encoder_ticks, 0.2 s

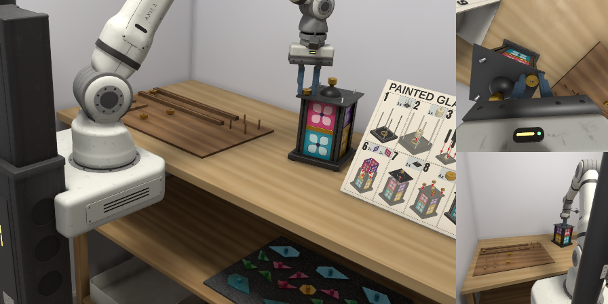R joints 23 25 96 0 59 116, 561 -213 202, 0 0 -100, -66 75 0, 25. Torso joints 508. Base. Camera -669 -1005 626, 70 60 -39, 67 -74 6
2309,2338,3135,2048,2717,3368,25,508,0,0,2048

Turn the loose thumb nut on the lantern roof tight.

2310,2338,3136,2053,2716,3713,0,508,0,0,2048
